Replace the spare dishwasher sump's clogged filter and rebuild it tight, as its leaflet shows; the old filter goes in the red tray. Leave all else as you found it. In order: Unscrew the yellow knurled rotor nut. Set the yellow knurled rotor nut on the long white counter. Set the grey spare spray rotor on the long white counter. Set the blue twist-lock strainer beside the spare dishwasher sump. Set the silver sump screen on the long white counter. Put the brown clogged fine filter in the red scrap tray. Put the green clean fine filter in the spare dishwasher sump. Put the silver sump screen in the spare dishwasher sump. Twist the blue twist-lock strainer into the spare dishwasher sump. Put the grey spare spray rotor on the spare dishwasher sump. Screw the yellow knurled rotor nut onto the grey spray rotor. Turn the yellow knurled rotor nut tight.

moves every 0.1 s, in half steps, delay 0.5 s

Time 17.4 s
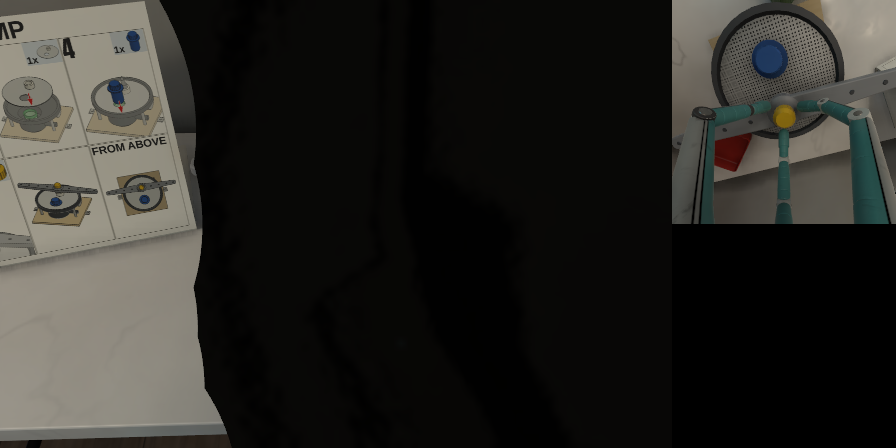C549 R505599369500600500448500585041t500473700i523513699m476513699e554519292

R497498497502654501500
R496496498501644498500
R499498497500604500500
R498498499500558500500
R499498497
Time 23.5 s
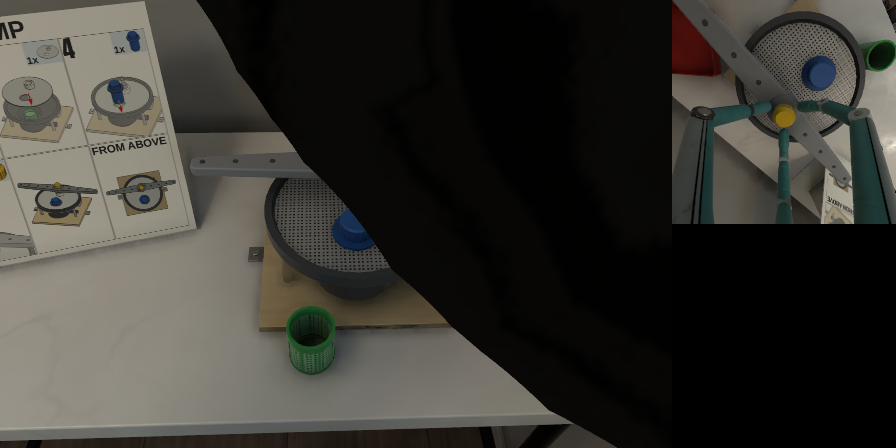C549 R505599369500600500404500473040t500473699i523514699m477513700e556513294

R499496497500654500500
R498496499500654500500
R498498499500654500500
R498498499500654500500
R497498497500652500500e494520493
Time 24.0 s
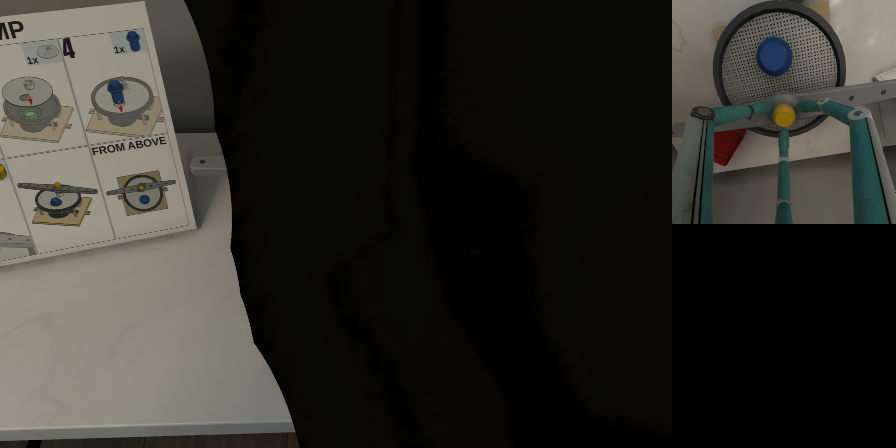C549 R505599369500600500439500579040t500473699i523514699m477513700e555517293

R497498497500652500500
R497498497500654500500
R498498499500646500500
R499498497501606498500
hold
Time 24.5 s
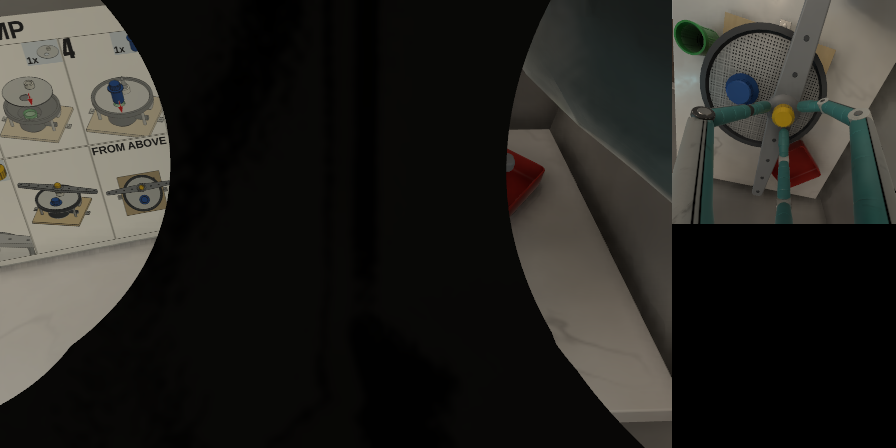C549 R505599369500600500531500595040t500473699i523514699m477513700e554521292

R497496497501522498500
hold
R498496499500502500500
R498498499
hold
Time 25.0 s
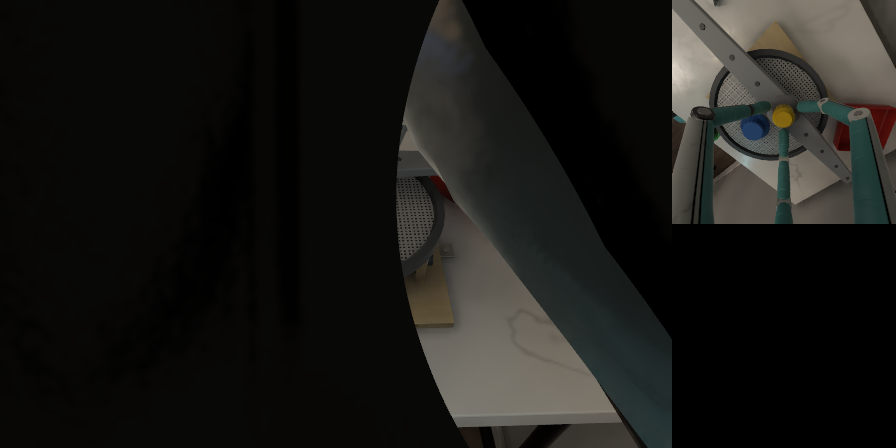C549 R505599369500600500596500527040t500473699i523514699m477513700e551526290

R497498497500498500500t500504500i496497500m505498500
R497498497500494500500t500510500i492495500
R497498497500486500500t500504500i496498500m505497500
R499498497500476500500t500504500i496498500m504497500
R499496497500448500500i496497499m504497499
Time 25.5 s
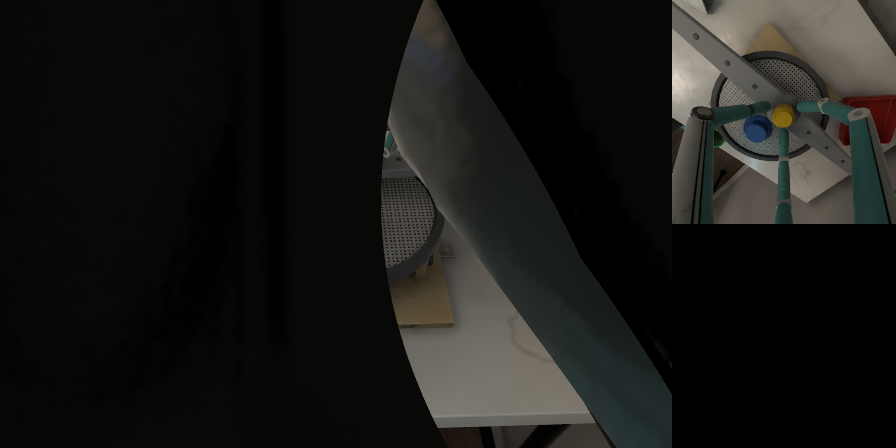C549 R505599369500600500597500524040t500473699i523514699m477513700e551527290

R498496499500410500500t500508497i489493496m510494496e511478505
R498496499500374500500t500513496i484490494m516492494
R498496499500354500500t500514495i482488493m518492493
R499496497500346500500m519492493
R499496497500344500500t500514496i484487493m520492493
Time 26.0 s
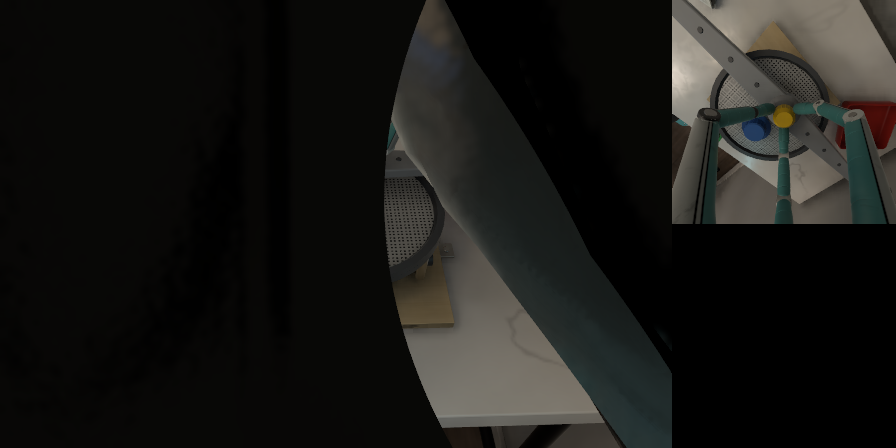C549 R505599369500600500593500537027t500480699i517511700m482509700e552526290

R499494497500342500500t500516495i481486492m522491492e510470507
R498494499500342500500t500518494i478484490m524490490
R498494499500342500500t500519494i477483490m526489490
R498494499500342500500
R498494499500342500500m525489490
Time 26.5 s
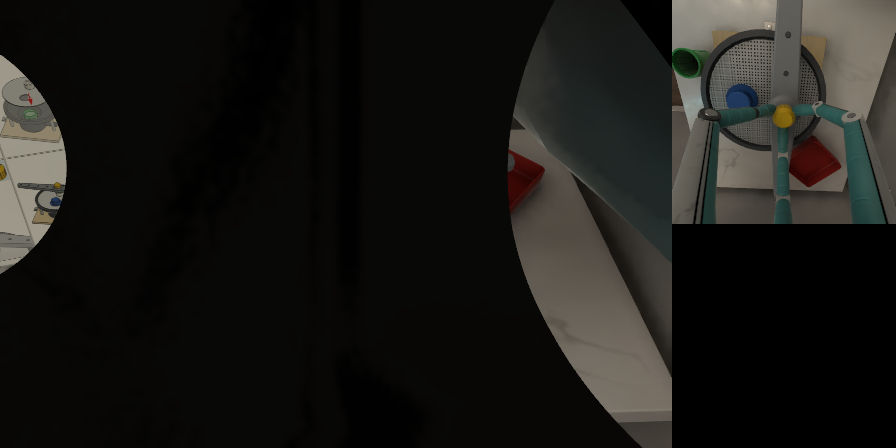C549 R505599369500600500523500597024t500482698i515510699m483508699e554521292

R496496498500342500500i476484489
R496496498500342500500
R496494498500342500500e506476507
R498494499500342500500
R498494499500342500500
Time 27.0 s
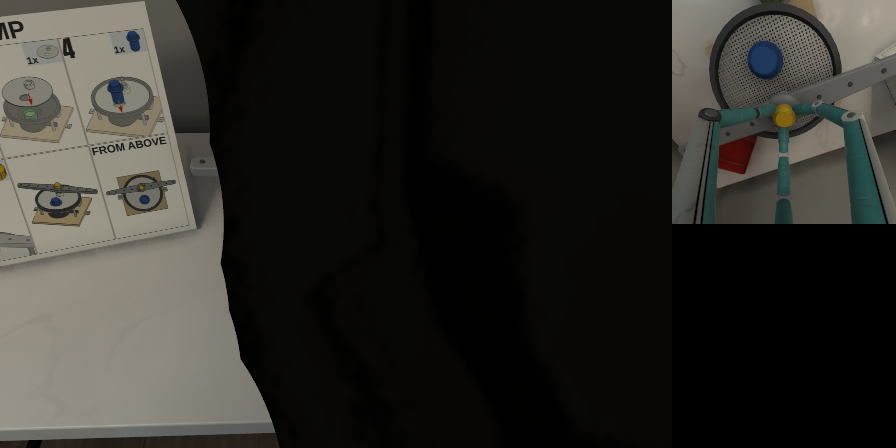C549 R505599369500600500430500572024t500482698i516510699m484509699e555517293

R499494497500342500500
R497494497500342500500
R497494497500342500500
R497494497500342500500e505480504
R497494497500342500500
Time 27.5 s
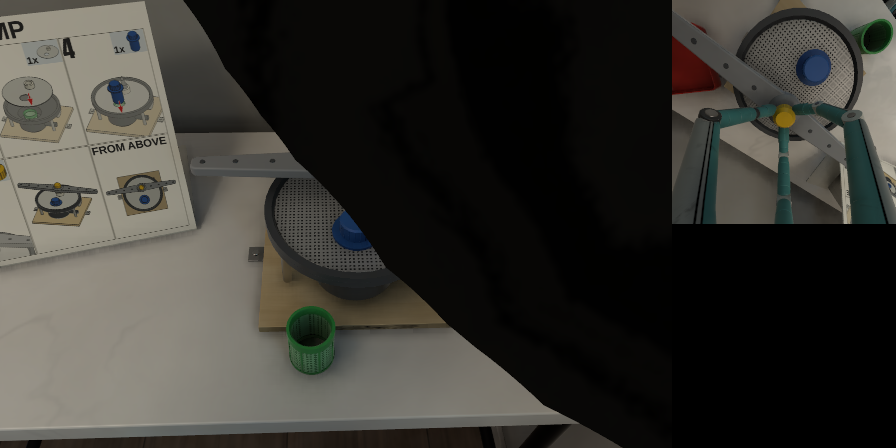C549 R505599369500600500409500459024t500482698i516510699m484509699e556512294

R499494497500342500500
R499494497502370501500
R499496497502416501500
hold
hold
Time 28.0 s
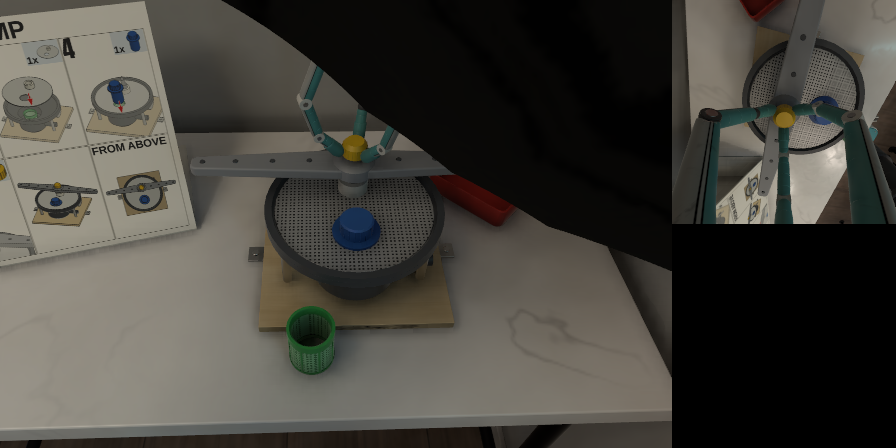C549 R505599369500600500496500400023t500482698i515510699m484509699e556509295

Ri477482489m525490490
hold
Rt500514495i482487492m519492493
R498496499500506500500t500505499i494496498m506497498
R498496499500514500500t500499500i500501500m499500500
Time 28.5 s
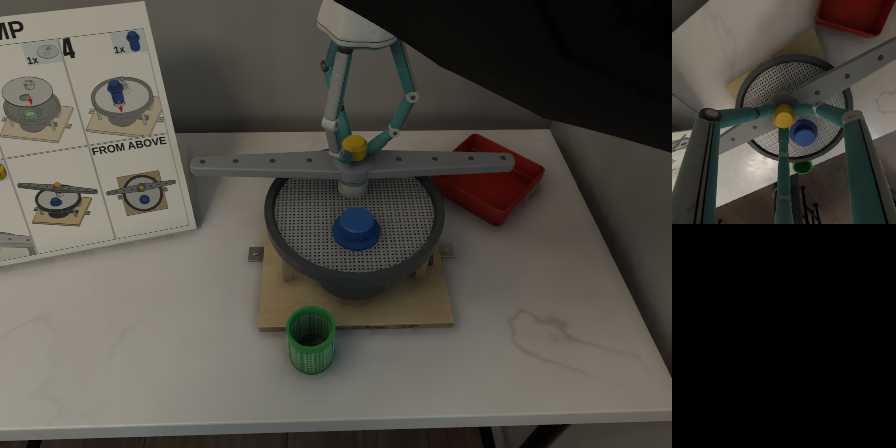C549 R505599369500600500552500415023t500482698i515510699m484509699e557508295

R499496497500534500500t500499500i501501500m499500500
R497496497500556500500t500498500i501501500m499500500
R497498497500590500500t500498500i502501500m499500500e500502500
R497498497500620500500t500495500i504502500m496502500
R496498498500640500500i505502500
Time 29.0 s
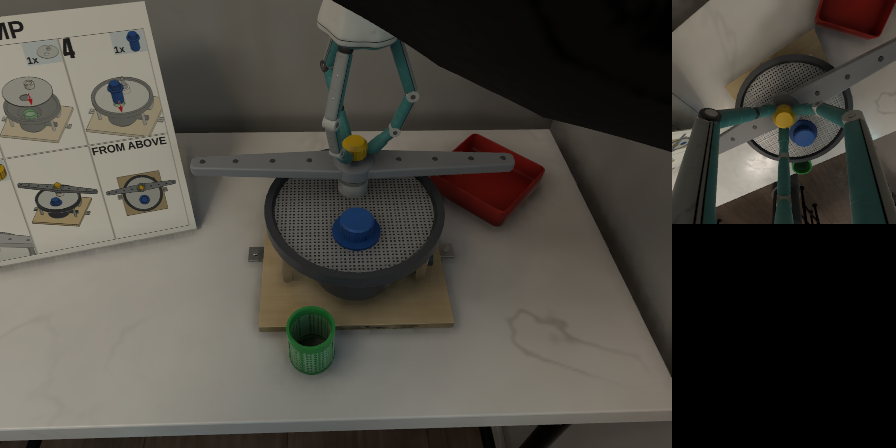C549 R505599369500600500551500414025t500482699i516511699m483510699e557508295

R499498497500650500500t500496500m497502500
R497498497498652499500t500498501
R498496499500654500500i501500500m499501500
R496498498500654500500
R498496499500654500500
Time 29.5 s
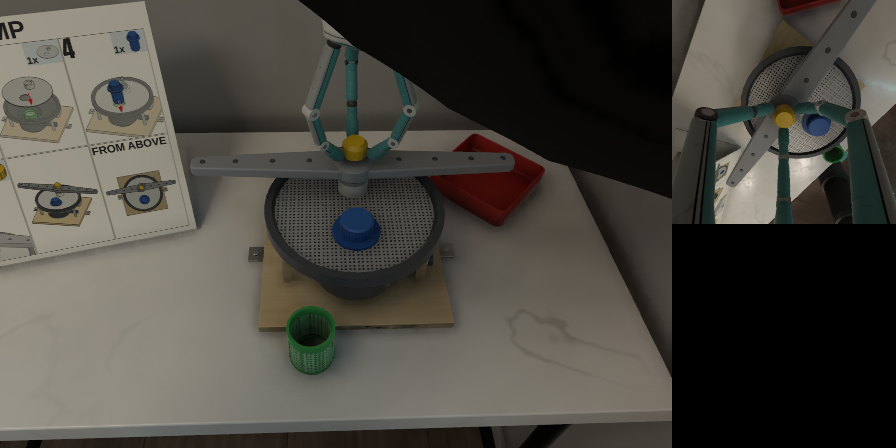C549 R505598369500600500489500401036t500476699i521513699m478512699e557509295

R497498497500654500500e497514497
R499498497500654500500
R499498497498654499500
R499496497500654500500
R496496498500654500500
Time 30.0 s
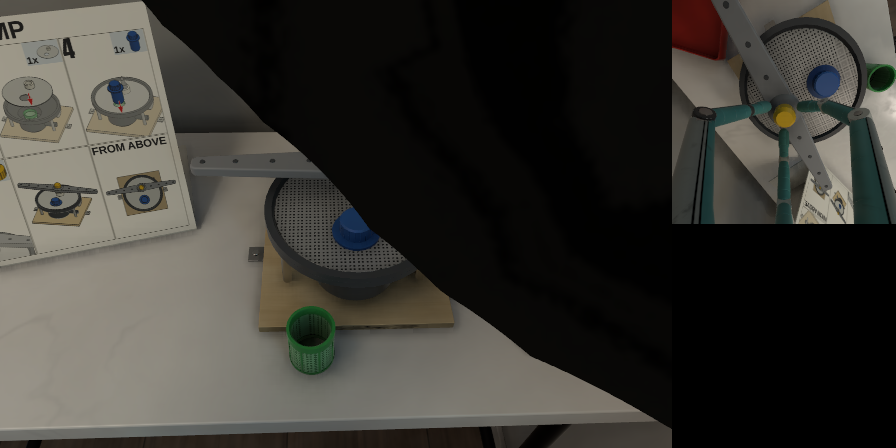C549 R505599369500600500407500463040t500473700i523513699m477513699e556513294

R497498497500654500500
R497498497500652500500e495516496
R498498499500652500500
R498498499500654500500
R499498497500654500500
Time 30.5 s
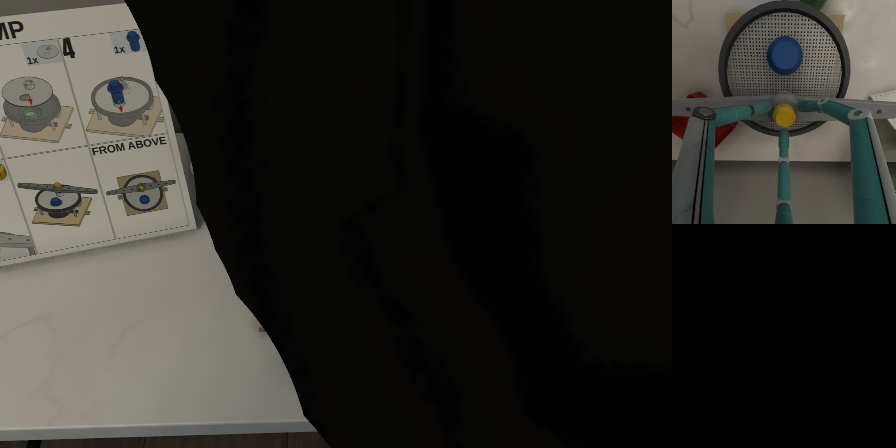C549 R505598369500600500424500565040t500473700i523513699m477513699e555516293

R499496497500654500500
R499498497500654500500
R497498497500654500500e492522494
R496498498501646498500
R499496497501606498500
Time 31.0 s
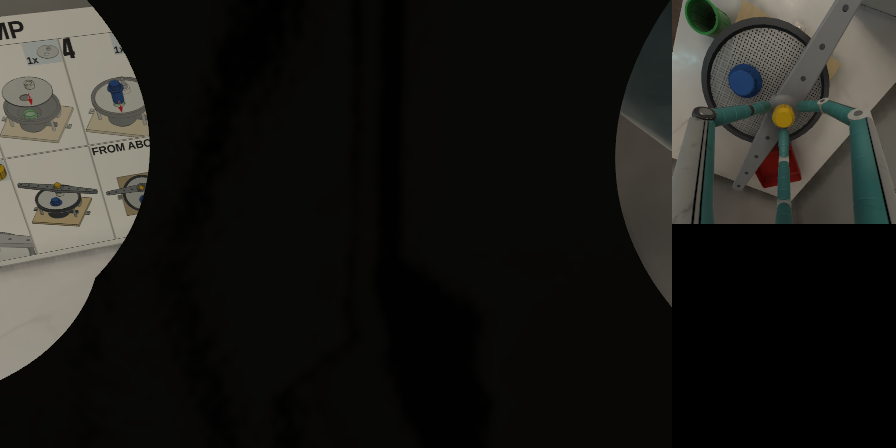C549 R505599369500600500521500598040t500473700i523513699m477513699e554520292

R498496499
R497498497500522500500
hold
hold
hold
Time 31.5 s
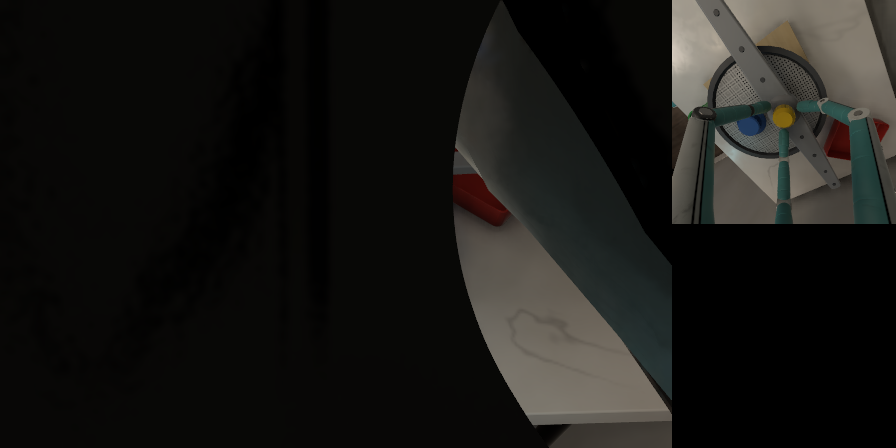C549 R505598369500600500594500534040t500473700i523513699m477513699e552525290

R498496499500496500500t500505500i496497500m504498500
R498496499500490500500i492495500m509495500
R498496499500482500500t500505500i496498500m504498500
R497496497500466500500t500505500i496498500m504498500
R497496497500430500500t500503499i497498499m504498499
R497496497500390500500t500508497i489493496m512494496
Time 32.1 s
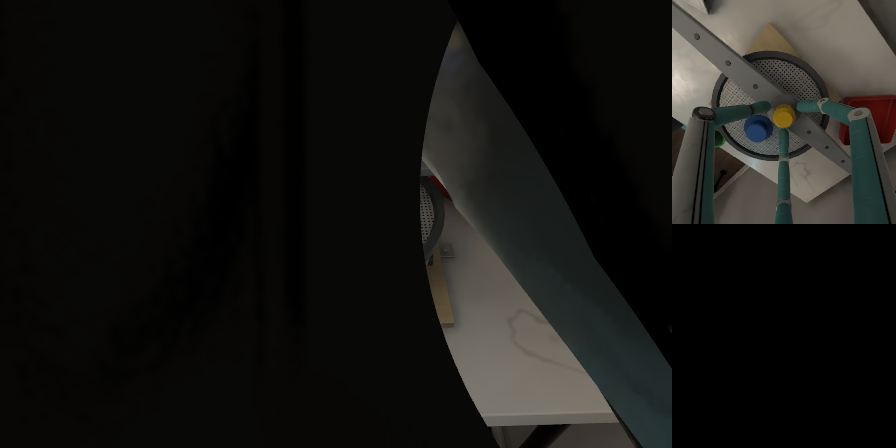C549 R505599369500600500597500525039t500475700i522513699m477513699e552526290

R499496497500360500500t500513495i483489493m518490493e513472506
R498494499500348500500t500513496i482489493m519490493
R499494497500344500500t500513496i482489493m519490493
R498494499500344500500t500514495i481488492m520489492
R498494499500342500500t500516494i478487491m523488491
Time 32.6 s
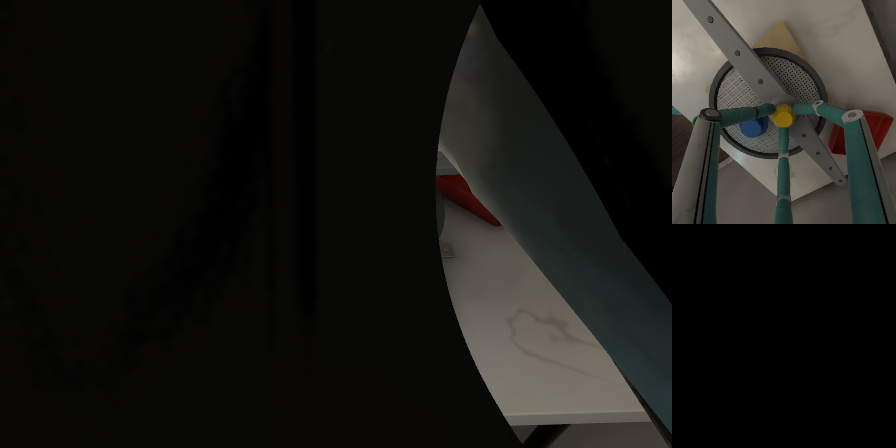C549 R505598369500600500583500556026t500481699i517510699m483510699e552524291

R498494499500342500500t500518494i476485490m525487490e508472506
R498494499500342500500
R498494499500342500500
R498494499500342500500
R498492499500342500500
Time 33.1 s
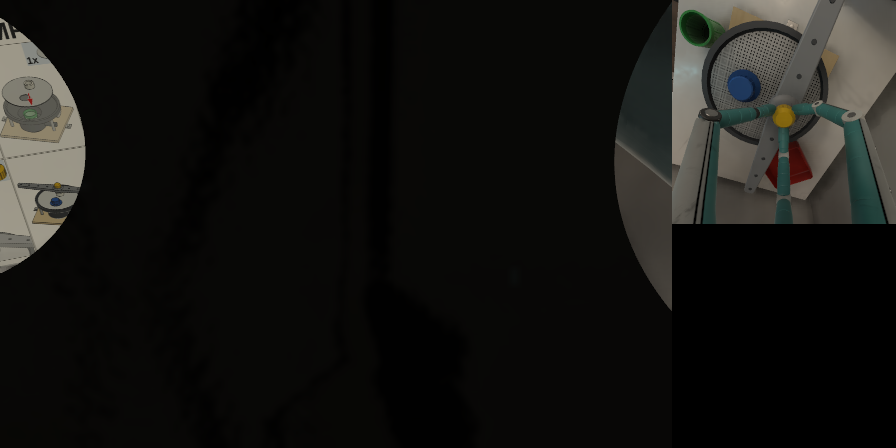C549 R505598369500600500490500599024t500482698i516509699m484509699e554519292

R498492499500342500500
R498492499500342500500
R496492498500342500500e507476505
R496492498500342500500e507476505
R497492497500342500500i475486489m524486490e507476505
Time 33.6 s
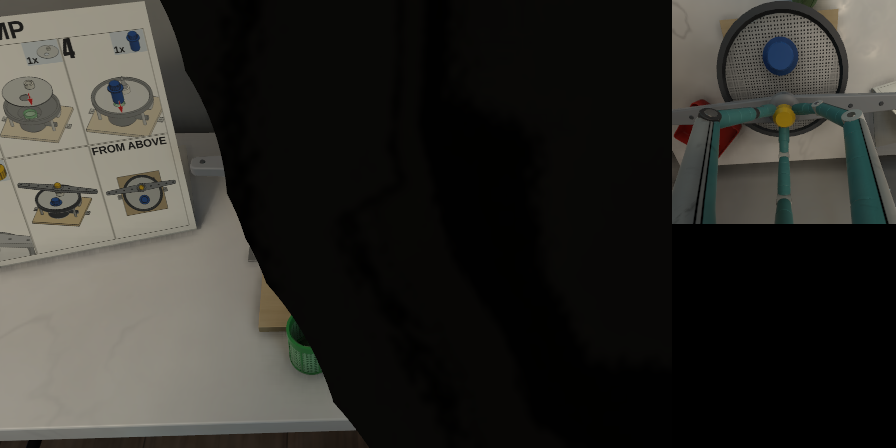C549 R505598369500600500406500535024t500482698i516509699m484509699e555515293

R497492497500342500500e505480504
R499492497500344500500e506480502
R499492497500344500500
R499498497500342500500
R496498498500350500500
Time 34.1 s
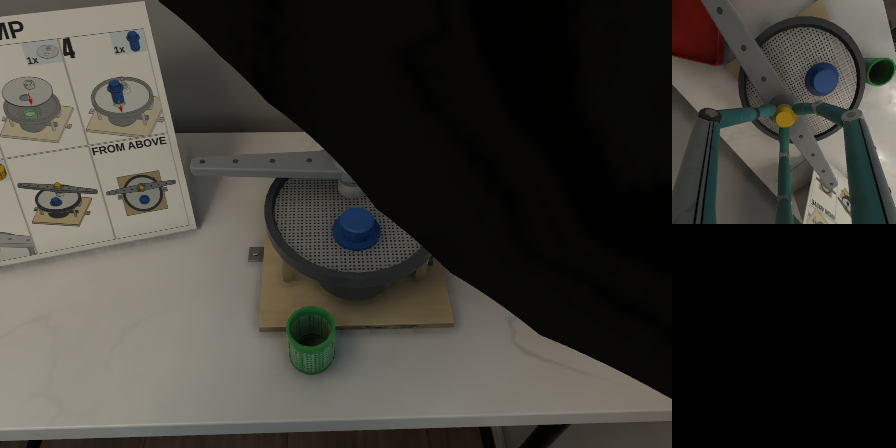C549 R505598369500600500420500440024t500482698i516509699m484509699e556512294

R497498497500390500500
hold
hold
hold
Rt500517494i474487489m524485489
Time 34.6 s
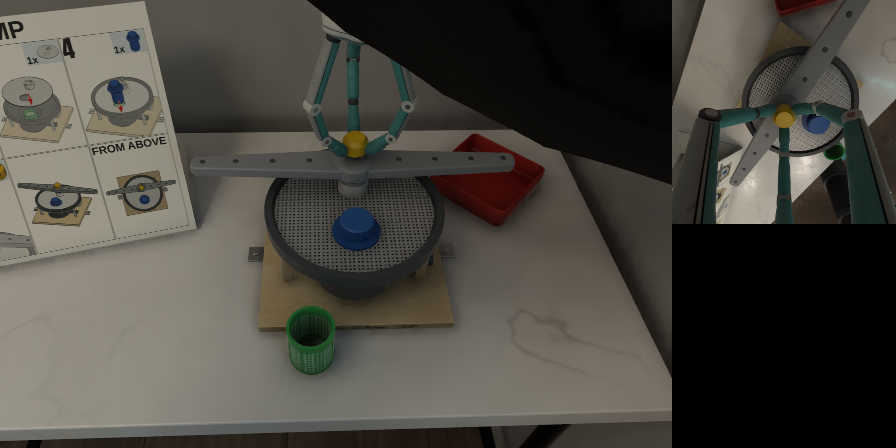C549 R505597369500600500517500402023t500482698i516509699m484509699e557508295

hold
R499488497
R499470497500502500500
R507454490500512500500
R520446478500528500500
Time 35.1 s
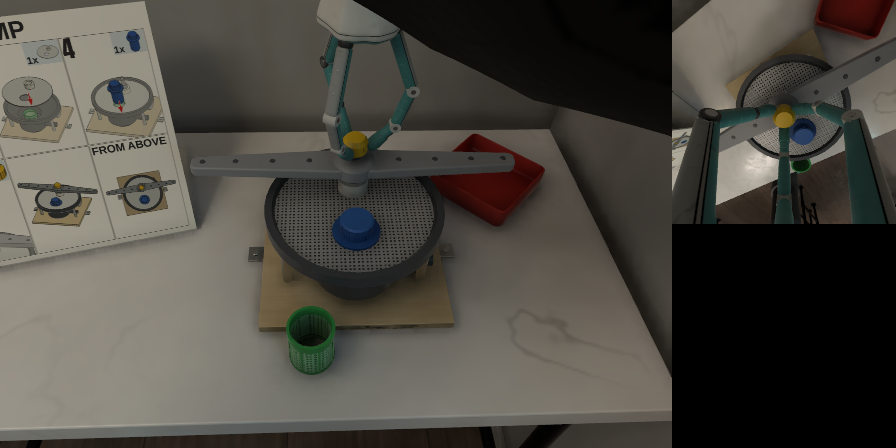C549 R505597369500600500552500415023t500482698i516509699m484509699e557507296

R542458459500552500500
R562482442500578500500
R579512423500602500500
R593530411500620500500e555478402
R599544406500628500500
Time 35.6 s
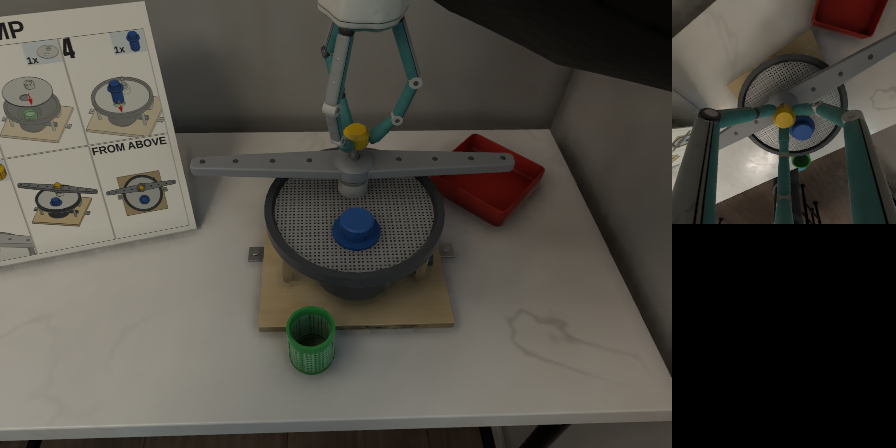C549 R506592368500600500547500412023t500482698i516509699m484509699e559505294

R603554403500630500500
R600564404498630499500
R599570406498628499500
R591576415498618499500
R581582424500606500500
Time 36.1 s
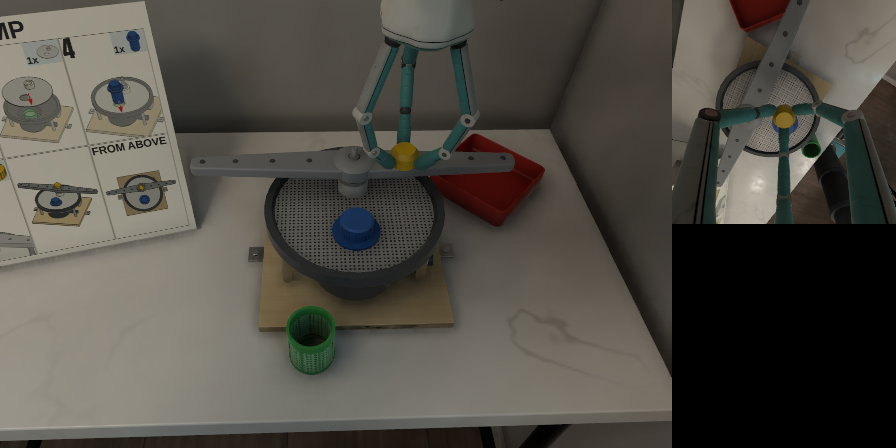C549 R522594354500600500480500402023t500482698i516509699m484509699e569501277

R574594429501596498500
R571608431501594498500
R568614433501588498500t500516495m525486489
R560606441500576500500
R544588458501556498500
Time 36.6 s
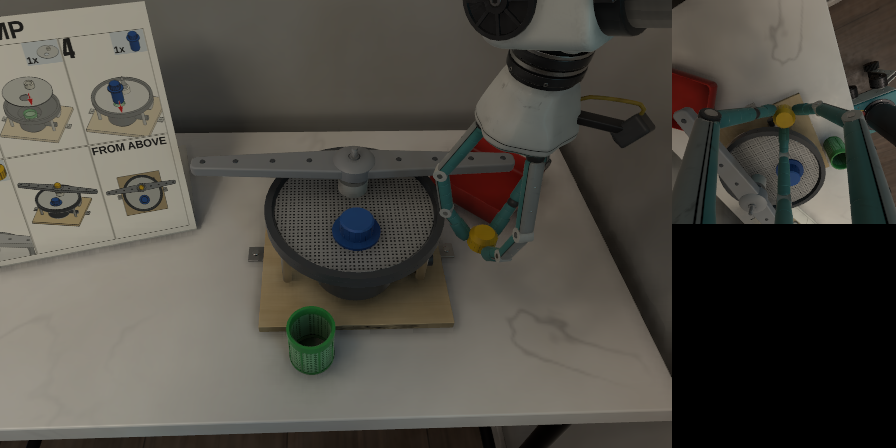C549 R541607338500600500416500446023t500482698i516509699m484509699e575497263

R524568474501534498500
R508546486
hold
R499508497
hold
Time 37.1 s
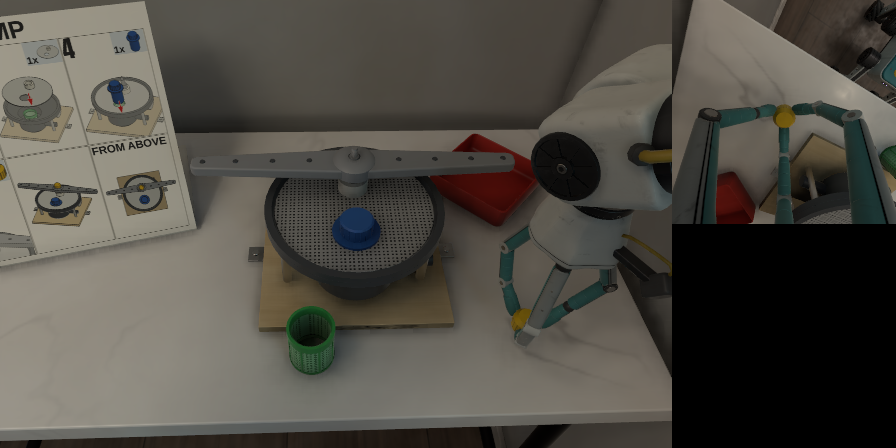C549 R555629325500600499400500504023t500482698i516509699m484509699e576498256

R496498498502500501500
hold
hold
R498498499500500500500
hold
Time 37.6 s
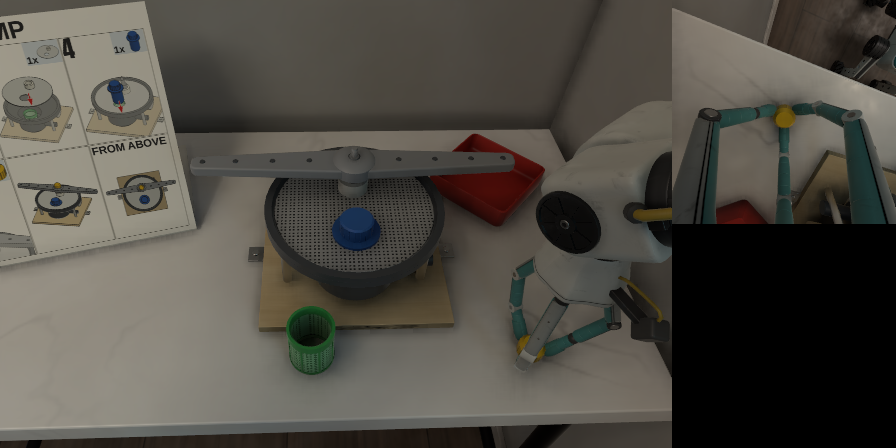C549 R557637323500600500401500515023t500482698i516509699m484509699e575502257

hold
Rt500512496i480489492m519489492
R498496499t500504499i493496498m506496498
Rt500499500i500501500m499500500
Rt500499500i501501500m499501500
R497496497t500499500i501501500m499501500
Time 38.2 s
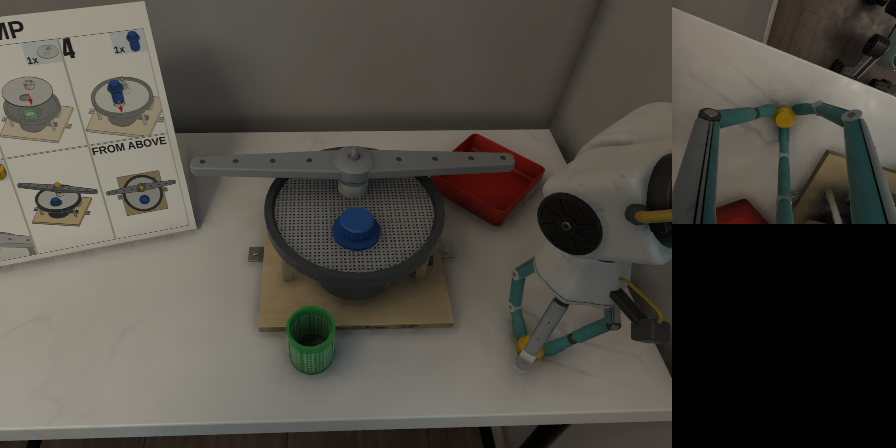C549 R557637323500600500401500515023t500482698i516509699m484509699e575502257

R497490497t500498500i502501500m499501500
R497468497t500494500i505503500m495503500
R496438500500502500500t500488500i510506500m490506500
R484410513500512500500t500484501i514508500m486508500
R469394526500522500500t500482501i515509500m484509500
R455384539500532500500t500484500i514508500m486508500
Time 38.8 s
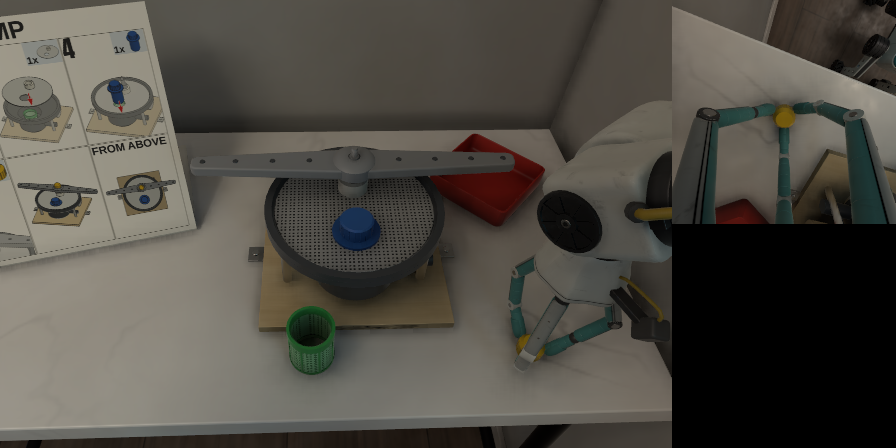C549 R557636323500600500401500515029t500480698i518511699m482511699e575502257

R445382546500540500500t500491500
R437388556500548500500t500496500
R429400563498554499500e494504534
R419408572497558501500e489514552
R415414577497562501500e484520563
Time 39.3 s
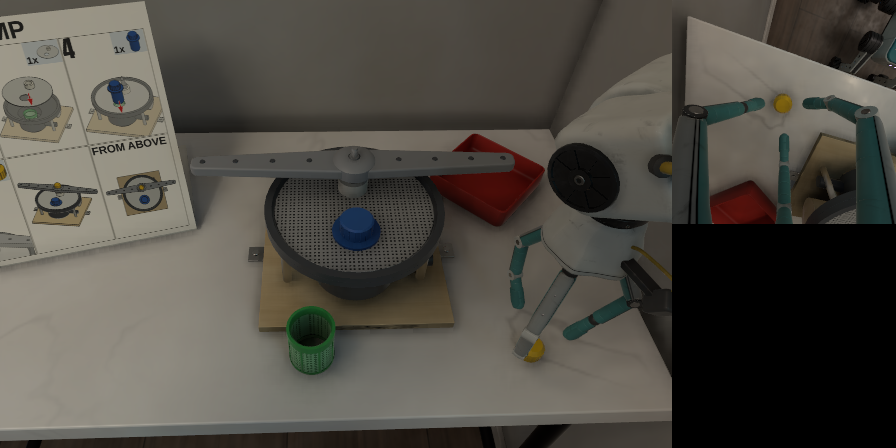C549 R555622326500600500402500522070t500458699i535521699m465521699e577495254

R409428581500566500500e478524576
R405442585500572500500e469536587
R396452595500578500500e458542602
R389456602500584500500
R389462600500584500500
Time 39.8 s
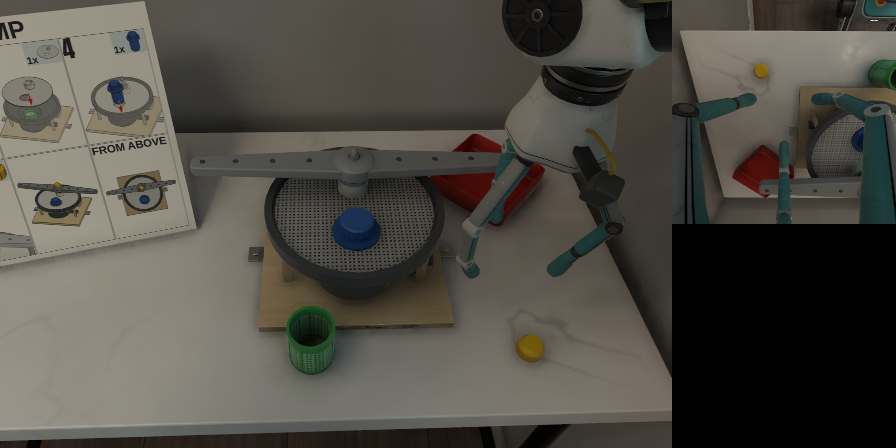C549 R541601338500600500416500555083t500452699i542524699m459524699e575496261

R396468595501580498500
R412488578501566498500
R430512561500552500500
R453538539502534501500
R473556521502520501500
